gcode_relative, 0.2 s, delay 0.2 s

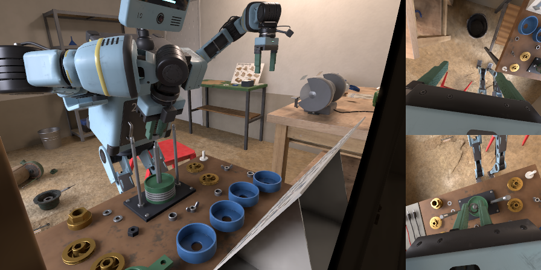R 427 -214 215, -49 3 -87, 8 100 0, 22. L 455 335 349, 0 0 -100, 0 -100 0, 110. Base. Camera 935 -556 422, -65 68 -34, 73 68 -2

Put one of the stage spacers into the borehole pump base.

T1 G91 G1 X-1.8 Y0.8 Z-10.0 A0.0 B0.0 C0.0 S12.4
